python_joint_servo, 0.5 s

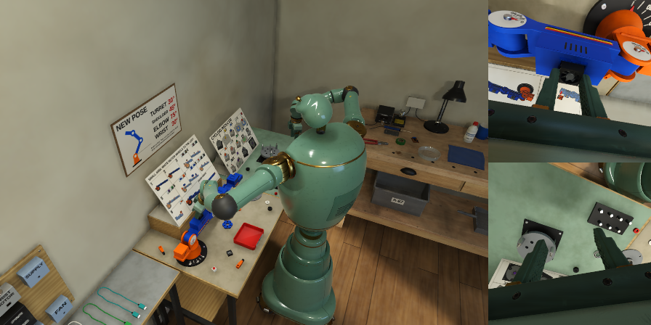R joints 112 49 -119 111 -108 84 -29, 435 -241 248, 1 1 -100, -89 45 0, 65. L joints 71 111 -97 130 73 -60 77, 277 508 187, 31 17 -94, -47 88 0, 29. Torso joints 407. Base. Camera -744 947 1354, 65 -45 -62, -57 -82 -1
right.servo_j([1.962, 0.848, -2.084, 1.930, -1.884, 1.465, -0.515])
right.gripper.move(0.065)
left.servo_j([1.248, 1.935, -1.698, 2.276, 1.270, -1.051, 1.348])
left.gripper.move(0.029)
torso.move(0.407)
base.move(0.000, 0.000, 0.000)

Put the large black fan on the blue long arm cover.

right.servo_j([1.962, 0.844, -2.083, 1.927, -1.883, 1.466, -0.515])
left.servo_j([1.241, 1.919, -1.711, 2.259, 1.254, -1.036, 1.352])
left.gripper.move(0.000)
